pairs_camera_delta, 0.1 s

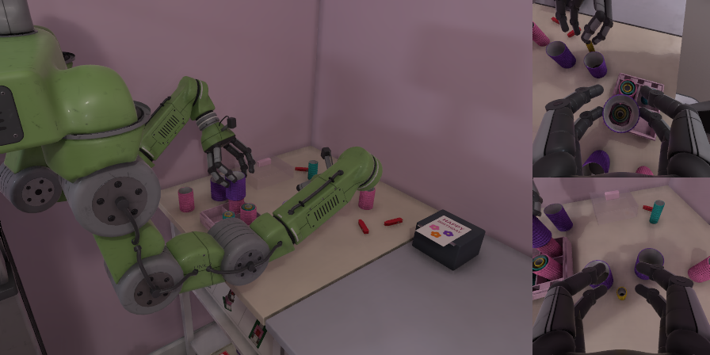R 128 47 1089, -26 26 93, 94 -16 30, 42, tips 18 -29 147, 18 29 147, -18 29 147, -18 -30 146. L -75 -6 1101, 49 87 0, -63 36 -68, 50, tips 18 33 146, 18 -33 146, -18 -34 147, -18 34 147. Base. Camera 654, 1 -88 -47

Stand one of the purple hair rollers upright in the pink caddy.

R: position x=+0 y=+12 z=+6 grip=-7 thumb thumb_x=+0 thumb_y=+2 thumb_z=+0 index index_x=+0 index_y=-2 index_z=+0 middle middle_x=+0 middle_y=-2 middle_z=+0 ring ring_x=+0 ring_y=+3 ring_z=+0 | L: position x=+1 y=+24 z=+12 rotation rx=+0.0 ry=+0.1 rz=+0.0 grip=+1 thumb thumb_x=+0 thumb_y=+0 thumb_z=+0 index index_x=+0 index_y=+0 index_z=+0 middle middle_x=+0 middle_y=+8 middle_z=-1 ring ring_x=+0 ring_y=-7 ring_z=-1 | base forward=+0 left=+0 turn_left=+0.0
